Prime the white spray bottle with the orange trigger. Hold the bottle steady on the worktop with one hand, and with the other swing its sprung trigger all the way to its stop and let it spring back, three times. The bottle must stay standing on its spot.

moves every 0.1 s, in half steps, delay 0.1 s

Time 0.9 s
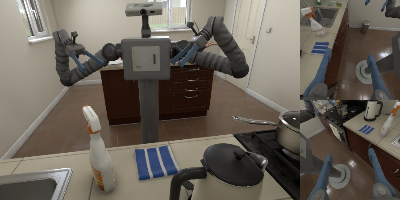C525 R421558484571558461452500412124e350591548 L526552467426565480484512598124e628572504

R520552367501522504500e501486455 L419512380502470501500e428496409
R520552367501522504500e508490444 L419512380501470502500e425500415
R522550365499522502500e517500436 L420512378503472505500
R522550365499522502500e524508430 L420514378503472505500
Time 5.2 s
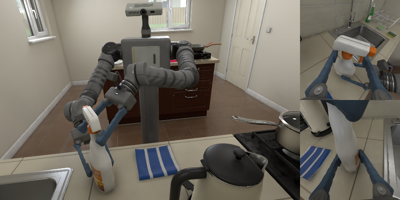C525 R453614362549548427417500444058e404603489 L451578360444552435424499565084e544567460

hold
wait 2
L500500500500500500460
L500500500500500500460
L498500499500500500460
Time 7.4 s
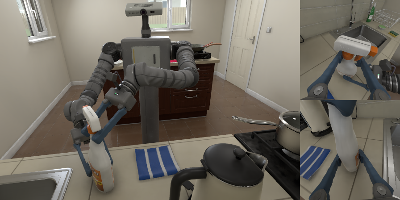C525 R453613362548549427417499444055e404603489 L451578359445551434424503565042e544567459

hold
hold
hold
hold
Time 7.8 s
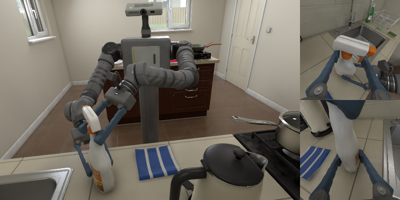C525 R453613362549548427417499445055e404603489 L450578360444551435424500565071e544567459

L500500500500500500460
L500500500500500500460
L500500500500500500460
L500500500500500500460
hold
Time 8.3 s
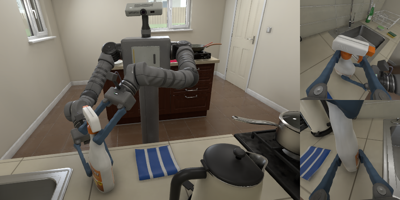C525 R453613362548548427417499445055e404603489 L450578360444551435424500565055e544567460

hold
L494498507
hold
hold
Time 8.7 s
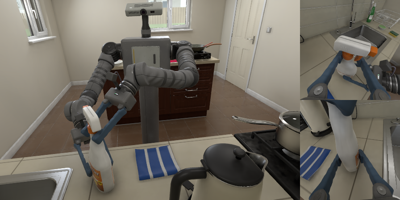C525 R453613362548548427417499444055e404603489 L451578359445551434424503565042e544567459

L494498507505502505529
hold
hold
hold
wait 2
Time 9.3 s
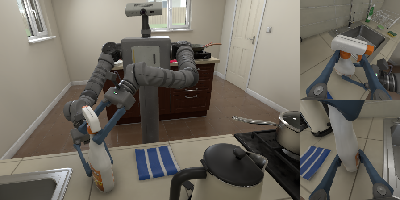C525 R453613362549548427417500444055e404603489 L450578360444551435424501566071e544567459

R500500500
hold
L500500500500500500460
L500500500500500500460
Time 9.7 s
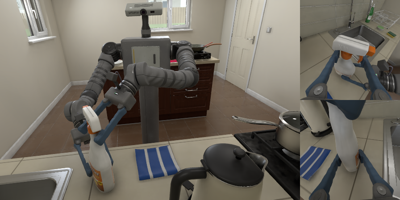C525 R453613362549548427417500444055e404603489 L450578360444551435424500565071e544567460

L500500500500500500460
L500500500500500500466
hold
hold
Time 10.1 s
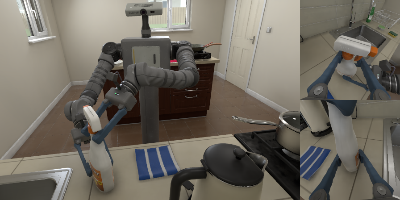C525 R453613362548548427417499444055e404603489 L451578359445551434424502565043e544567459

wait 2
L495498505505500505540
L495498505505500505540
L495498505505500505540
L495498505503500505539
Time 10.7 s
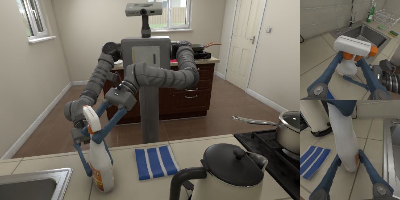C525 R453613362549548427417499444055e404603489 L451578359445551434424503565042e544567459

L502500499
L500500500502500501500
R501500498502500501540 L503496503
R501500498502500501540 L510490511
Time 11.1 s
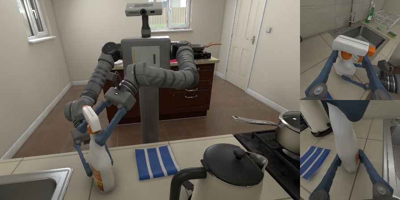C525 R453613362549548427417500444055e404603489 L450578360444551435424500565083e544567460

R500500500502500501540 L519482523
R500500500500500500540 L530474535502500499500
R494496509500500500529 L540466545
R484486523501500502500e482508514 L546458555
